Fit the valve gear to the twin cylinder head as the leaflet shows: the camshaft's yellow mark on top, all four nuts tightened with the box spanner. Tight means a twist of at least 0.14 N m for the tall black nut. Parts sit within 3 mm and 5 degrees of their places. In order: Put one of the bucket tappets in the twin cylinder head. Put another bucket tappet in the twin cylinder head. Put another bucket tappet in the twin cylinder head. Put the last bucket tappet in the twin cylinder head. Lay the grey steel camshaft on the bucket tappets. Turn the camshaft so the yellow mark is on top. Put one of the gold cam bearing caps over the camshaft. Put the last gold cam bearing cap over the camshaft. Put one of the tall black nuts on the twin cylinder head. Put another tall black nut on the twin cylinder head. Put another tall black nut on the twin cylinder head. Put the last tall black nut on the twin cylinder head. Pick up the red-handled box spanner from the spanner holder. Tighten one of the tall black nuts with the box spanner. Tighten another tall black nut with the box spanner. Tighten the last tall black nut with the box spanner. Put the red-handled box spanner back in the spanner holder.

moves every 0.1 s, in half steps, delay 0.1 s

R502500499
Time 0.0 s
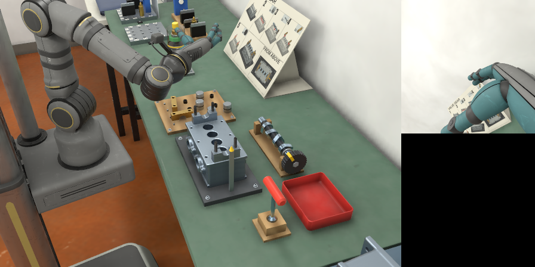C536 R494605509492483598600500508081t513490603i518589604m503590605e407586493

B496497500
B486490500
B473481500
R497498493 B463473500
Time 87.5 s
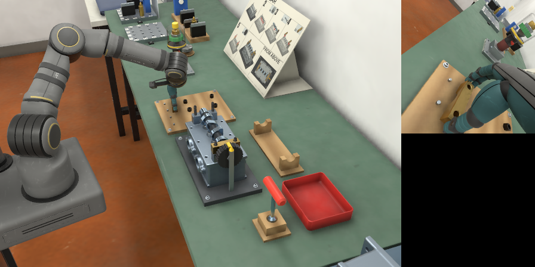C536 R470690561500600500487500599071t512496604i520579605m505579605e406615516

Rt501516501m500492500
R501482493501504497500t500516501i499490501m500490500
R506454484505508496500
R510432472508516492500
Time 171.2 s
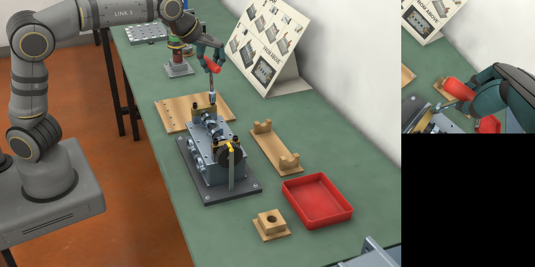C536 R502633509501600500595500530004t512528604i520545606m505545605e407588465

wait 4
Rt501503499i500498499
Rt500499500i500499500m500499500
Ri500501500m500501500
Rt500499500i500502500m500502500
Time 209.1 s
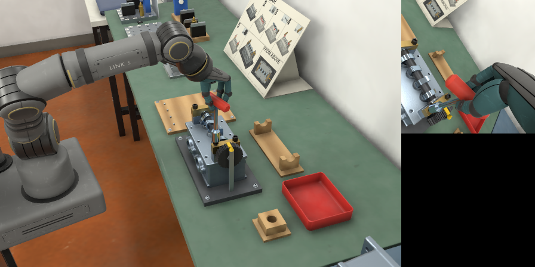C536 R504633462499600498583501556005t512529605i520546606m505545605e410600427

R497502499500560500500
R500502500500524500500
R503504501500484500500
R503508501500470500500
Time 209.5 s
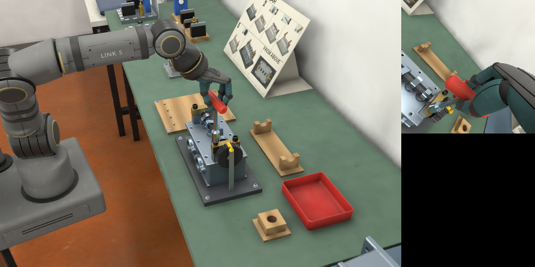C536 R503633461499600499595501532004t512529605i520546606m505545605e404594434

R502510499
R501508502
hold
hold
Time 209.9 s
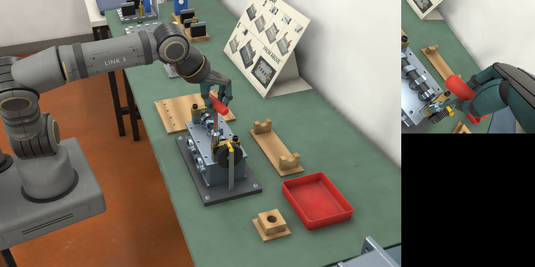C536 R504634461499600498590501544004t512529605i520546606m505545605e406597430

hold
Rt501504499i499497499
Rt500499500i500499500m500500501
Ri500501500m500501500
Rt500499500i500502500m500502500
Rt500498500i500503500m500503500
Rt500497500i500503500m500504500
Rt500492500i500510500m500510500
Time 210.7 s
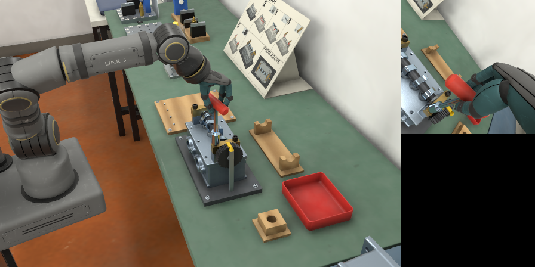C536 R504635462499600498590501544009t512526605i520549606m505547605e406597430

Rt501488500i499513499m500515500
Rt501484500i499515499m500518500
Rt501489499i500513499m500514500
Rt500494500m500508500
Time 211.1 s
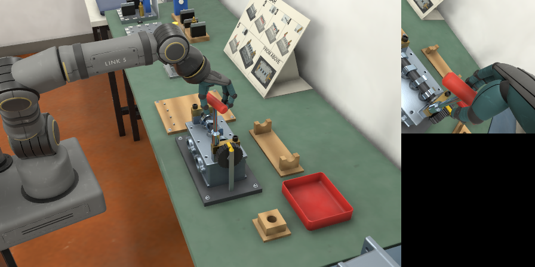C536 R504635462499600499590501544037t513513605i520563605m505563605e406597430

hold
hold
hold
R500498500502498495500
R497492499509496485500
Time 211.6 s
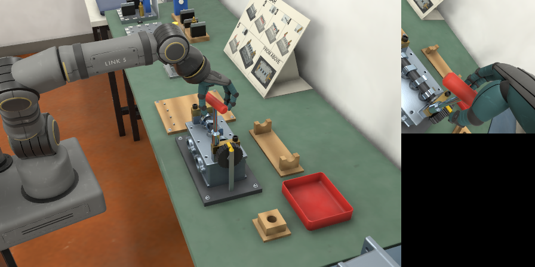C536 R504635462499600499590501544047t513510605i520569605m505569605e406597430

R493486499514494477500
R490480498518492471500
R490480498519490468500
R490480498519490468500
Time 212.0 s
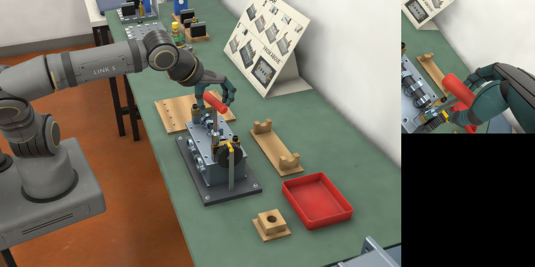C536 R503632462512599506587486547047t513510605i520569605m505569605e402599426

R492482497519492468500
R492482497519492468500
R490484513515494474500
R487490542510496483500
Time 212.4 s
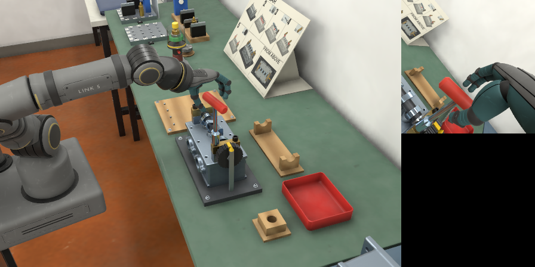C536 R502629461530594518580465548047t513510605i520569605m505569605e395605418

R499496565
R525500572
R553500556
R576500527
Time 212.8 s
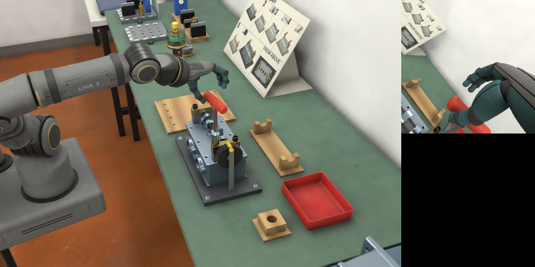C536 R503628471534592521578460548047t512509605i520569605m505569605e394604418

R579500491
R569500458t500501499
R542500433t500502499
R508502421
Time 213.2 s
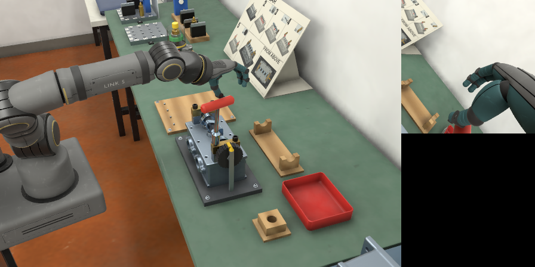C536 R515628469534592522578460548047t513510605i520569605m505569605e405604421

R472502427
R441502447e439524467
R424500479e428512478
R422500515t500499500
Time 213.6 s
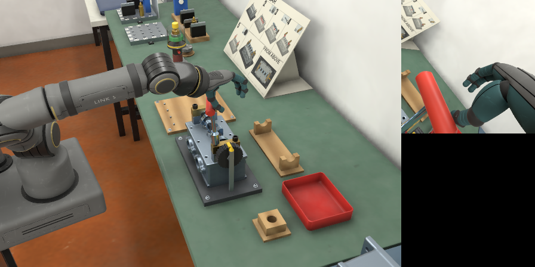C536 R512628459534591522578460548045t513512604i520569605m505569605e402608415

R439500547t500498500
R465502573
R501502580t500498501
R537502573
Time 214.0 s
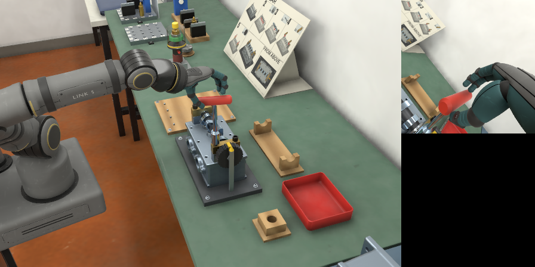C536 R500628465535591521578459548046t512510604i520569605m505569605e392607416

R564500549
R580500516
R577500481t501502500
R561500449
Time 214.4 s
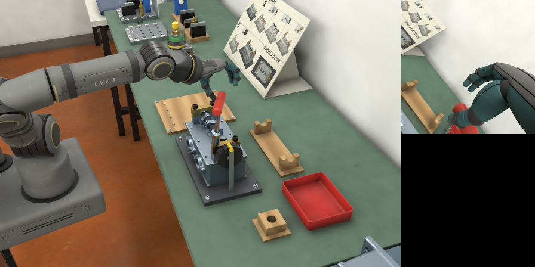C536 R508629473534592522578460548048t512508605i520569605m505569605e401603421

R531500429
R495500420t499502499
R461502432
R434500456
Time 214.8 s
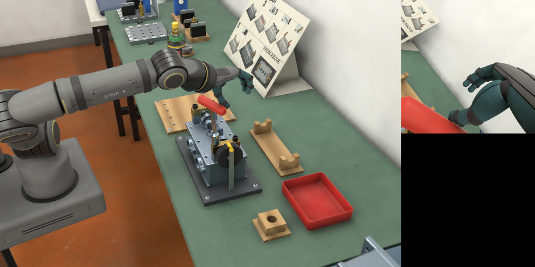C536 R515629462534592522578460548045t513511604i520569605m505569605e406607418

R423502491
R426500526t500499500
R448502556
R478502576t500498501
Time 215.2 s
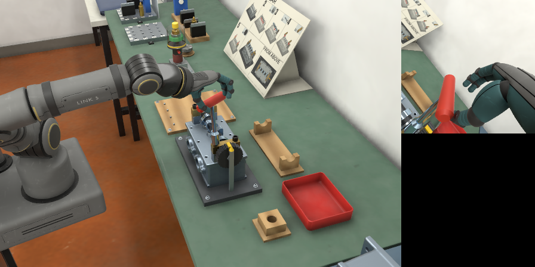C536 R504629459535591522578459548045t512511604i520569605m505569605e394608415

R513502579
R546500570
R569500541
R580500506t501501500
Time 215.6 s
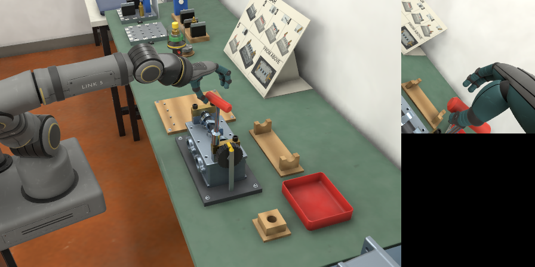C536 R503629471534592521578460548048t512509605i520569605m505569605e395603420

R574500469
R553500439t501502500
R521500424
R485502422
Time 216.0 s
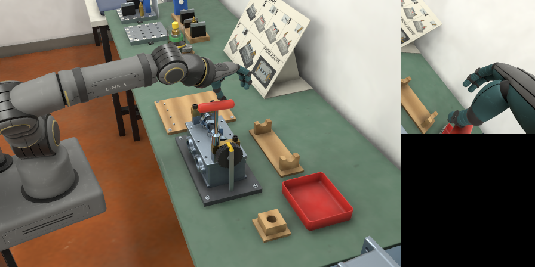C536 R515629469534592522578460548047t513509605i520569605m505569605e406604420

R452502437t499501499
R428500467
R421500502
R429500538t499499500
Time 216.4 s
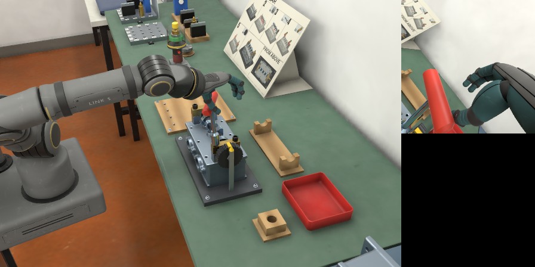C536 R508629458535591522578459548045t513512604i520569605m505569605e399608415

R455502564t499498500
R488502581
R519502577
R540500559t501499500
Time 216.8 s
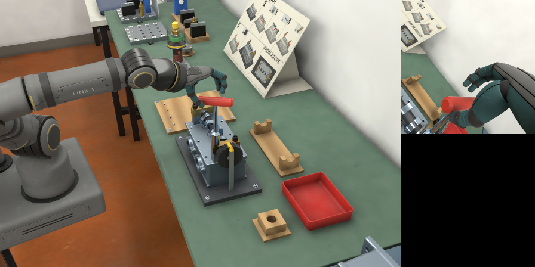C536 R501629468534591521578460548046t512510604i520569605m505569605e391605418

R547500535
R544498517
R533500506t501501501
hold
